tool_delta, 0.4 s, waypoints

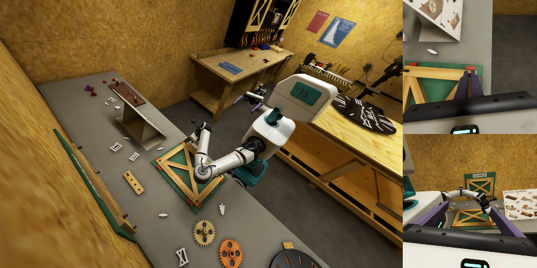R 410 543 775, -65 16 -75, -72 21 67, 128. L 68 857 674, -38 89 23, 52 0 86, 9. Base. Camera 930, 16 74 66, 98 -21 0

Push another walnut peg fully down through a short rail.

R500499500500500500500 L499500502500500500491 B499500500
